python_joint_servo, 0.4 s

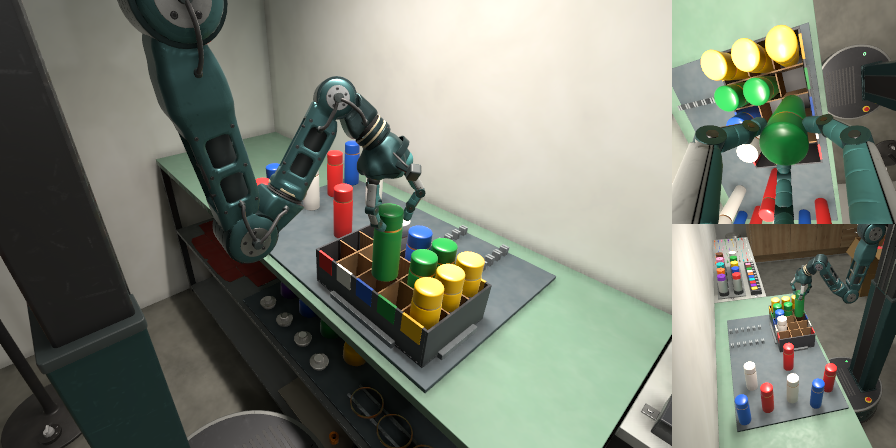R joints 6 2 143 -28 -101 -158, 384 -94 266, 12 -10 -99, -72 68 -16, 48, tips 0 -31 152, 29 17 153, -28 16 153. Torso joints 755. Base. Camera -94 -522 632, 54 66 -52, 78 -63 0
arm.servo_j([0.097, 0.036, 2.490, -0.488, -1.763, -2.765])
arm.gripper.move(0.048)
arm.move_thumb(0.000, -0.031, 0.152)
arm.move_index(0.029, 0.017, 0.153)
arm.move_middle(-0.028, 0.016, 0.153)
torso.move(0.755)
base.move(0.000, 0.000, 0.000)

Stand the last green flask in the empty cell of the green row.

arm.servo_j([0.313, 0.031, 2.490, -0.352, -1.701, -2.871])
arm.gripper.move(0.033)
arm.move_thumb(0.000, -0.016, 0.147)
arm.move_index(0.010, 0.005, 0.145)
arm.move_middle(-0.009, 0.005, 0.145)
